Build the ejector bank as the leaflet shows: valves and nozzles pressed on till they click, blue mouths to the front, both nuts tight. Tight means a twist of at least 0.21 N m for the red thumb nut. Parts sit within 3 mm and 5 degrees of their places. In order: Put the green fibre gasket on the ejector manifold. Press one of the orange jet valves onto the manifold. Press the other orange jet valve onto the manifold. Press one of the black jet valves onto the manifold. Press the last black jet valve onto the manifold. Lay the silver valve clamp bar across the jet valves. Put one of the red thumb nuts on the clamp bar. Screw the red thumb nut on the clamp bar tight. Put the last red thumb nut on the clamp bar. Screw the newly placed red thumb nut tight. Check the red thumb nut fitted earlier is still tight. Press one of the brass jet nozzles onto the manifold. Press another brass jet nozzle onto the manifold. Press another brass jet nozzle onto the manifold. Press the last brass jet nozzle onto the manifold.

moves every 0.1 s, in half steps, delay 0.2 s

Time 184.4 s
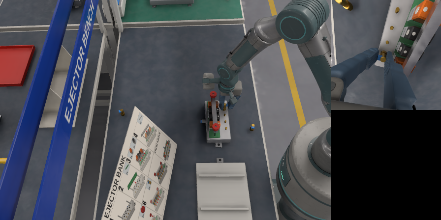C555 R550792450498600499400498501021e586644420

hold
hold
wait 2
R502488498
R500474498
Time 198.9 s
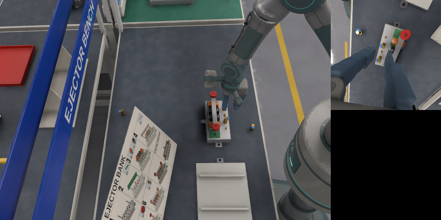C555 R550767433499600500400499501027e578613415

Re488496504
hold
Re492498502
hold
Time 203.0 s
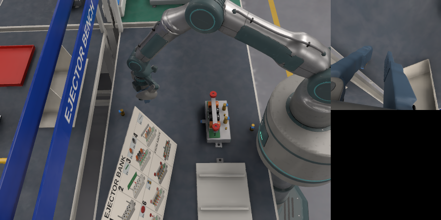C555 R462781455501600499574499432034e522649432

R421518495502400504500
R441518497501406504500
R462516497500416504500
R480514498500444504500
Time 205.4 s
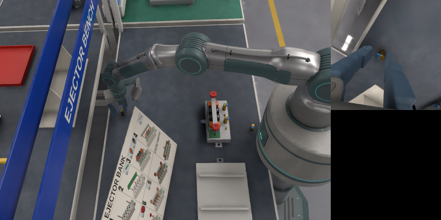C555 R439800455501600500593499536034e517686430

R503498497
R503496497499500502475
hold
hold
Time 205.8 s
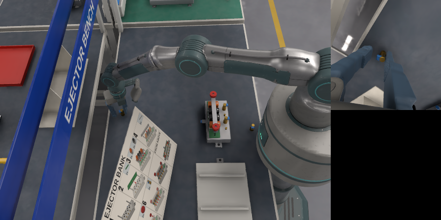C555 R439801455501600500593499536034e517686430

hold
hold
hold
hold
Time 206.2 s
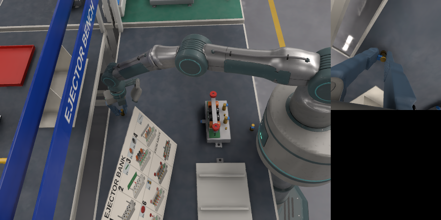C555 R439801455500600500593500536019e517686431

hold
R504496500
R506496500
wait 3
R503488497
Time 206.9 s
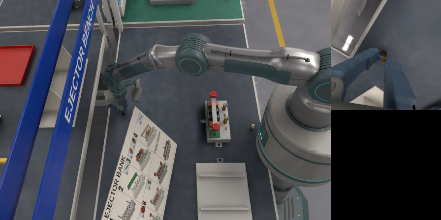C555 R439801455500600500593500536019e517686431

R505472498500504500500
R511442504500524500500
R520416516500548500500
R539402530501574498500
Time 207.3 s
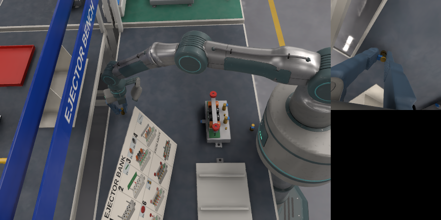C555 R440795455500600500596500528019e517678431

R555398544500596498500
R565396555498608498500
R570398559498610498500
R570412560499608498500
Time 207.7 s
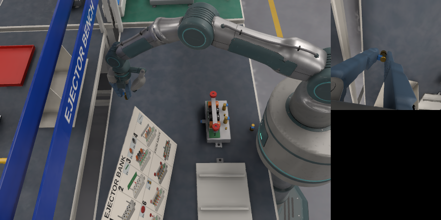C555 R450774465499600500593501462019e523653436

R569432559499608498500
R570460560499610499500
R571482561499610497500
R570494559499608497500
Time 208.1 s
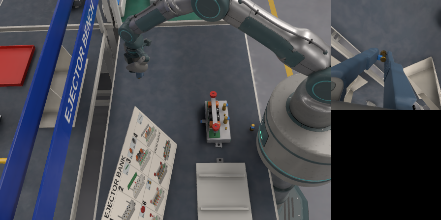C555 R465759478499600500535500406019e532636443

R569496560500608498500
R569496559502608500500
R571498557502608499500
R567496553500608500500
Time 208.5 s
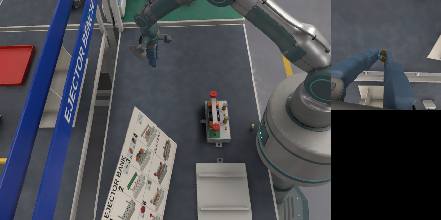C555 R479759491500600500454500411019e540632450

R558496548500608500500
R544498537501602498500
R531498524501590498500
R518496511501560498500
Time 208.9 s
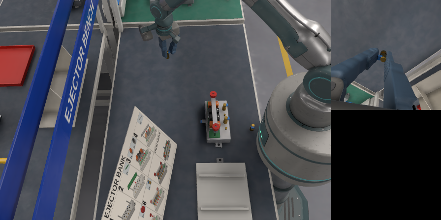C555 R492759502500600500404500472019e546630457

R510496503500530500500
R504496498502512500500
hold
hold
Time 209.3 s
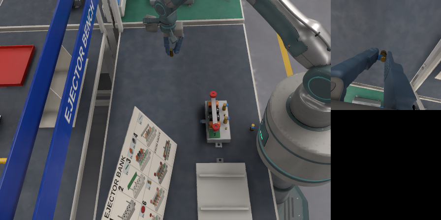C555 R494759504500600500400500501019e547629458

hold
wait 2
R500496496
hold
hold
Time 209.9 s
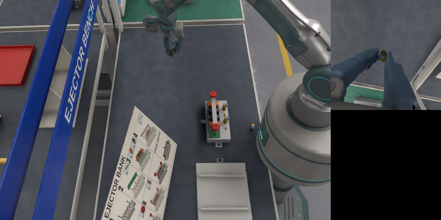C555 R494759504500600500400500501019e547629458

hold
B498501500
B492506500
B484513500
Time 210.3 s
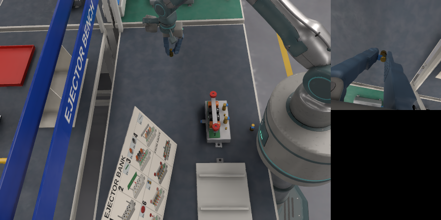C555 R494759504500600500400500501019e547629457

B475520500
B467525500
B460530500
R502498500 B455535500
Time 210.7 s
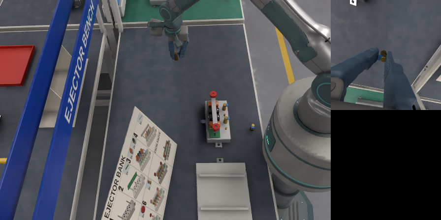C555 R502759494500600500400500501019e556629447

B451538500
B448539500
B447540500
B448540500
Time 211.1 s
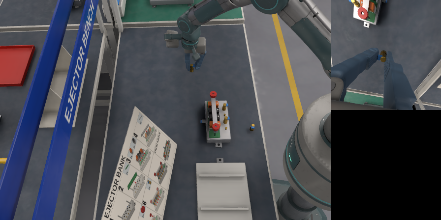C555 R520759474500600500400500501019e574629428

B451538500
B454535500
B459532500
B466527500
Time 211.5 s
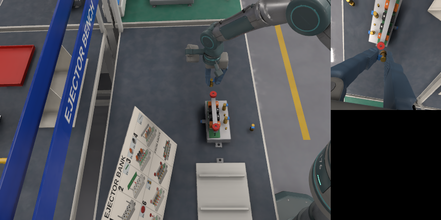C555 R538759454500600501400500501019e592630408

B473521500
B481514500
B490507500
hold
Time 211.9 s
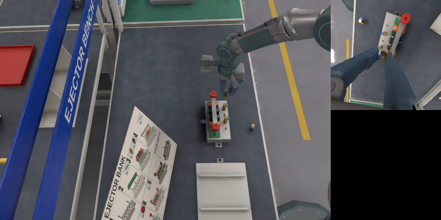C555 R549759442500600501400500501019e602630397

R500498500498500500500
hold
hold
hold
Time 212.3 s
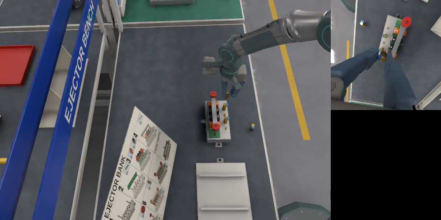C555 R549759443500600499400500501019e603630396

hold
hold
R502502498
R504512496
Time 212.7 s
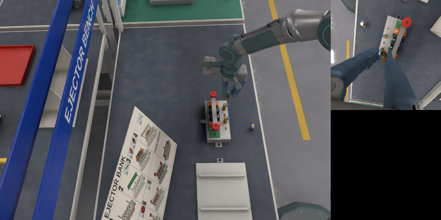C555 R549759442500600500400500501019e603630396

R504532496
R504550496
R504562498
R504568498
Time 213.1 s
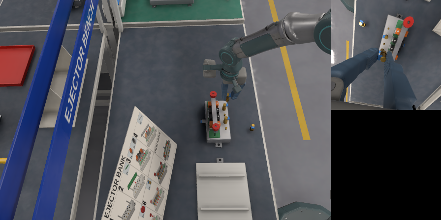C555 R550766442500600499400500501019e601634398

R506568498
R504562496
R504550496
R502536498
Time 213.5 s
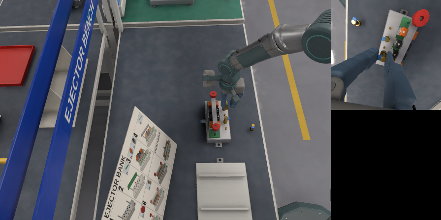C555 R550781442500600499400500501019e598645401

R502520498
R502508498502500500500
R502502496
hold
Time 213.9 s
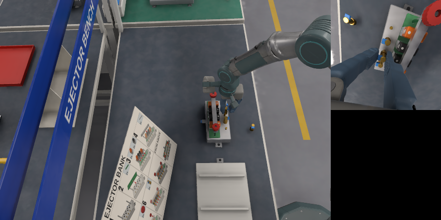C555 R550787442500600500400500501019e596649402

R502496498
hold
hold
hold
hold
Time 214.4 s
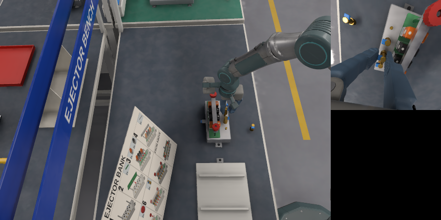C555 R550788442500600500400500501019e596649402

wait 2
R502498496500500502500
R500498494500498504500
hold
R502498498500500502500
R502502498
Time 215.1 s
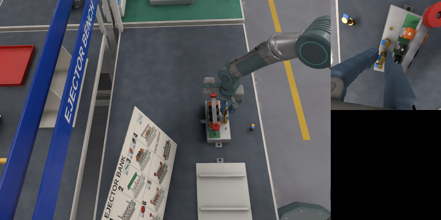C555 R550788441499600500400499501019e597649402

R502504498
R500504498
R502504498
R502508496
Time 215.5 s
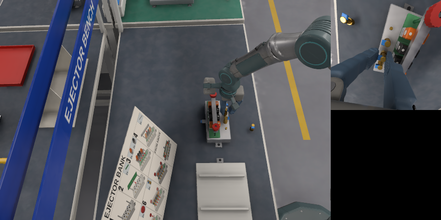C555 R550789442498600500400498501019e596650402

R502510496
R502514496
R502516496
R502518496
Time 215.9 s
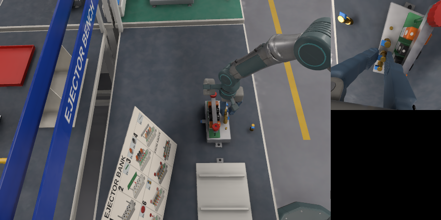C555 R550791442498600500400498501019e596651402

hold
R502506496
R502500496
R500498496
R500494496
